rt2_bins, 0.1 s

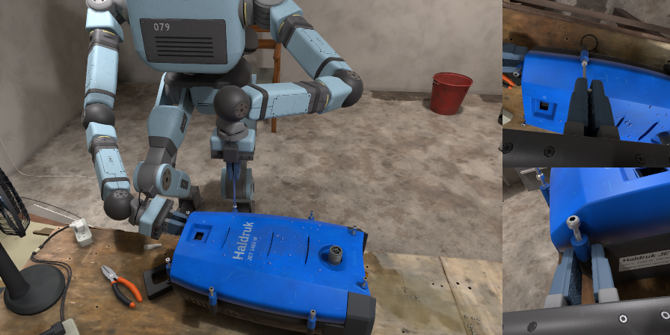R 708 126 101, 6 96 -27, 100 -6 0, 15. L 656 248 244, 0 0 -100, -1 100 0, 3. Camera 1342 374 742, -81 -10 -57, -12 99 -1

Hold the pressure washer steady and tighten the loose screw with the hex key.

0 128 128 128 128 128 128 255 128 130 127 128 128 91 255
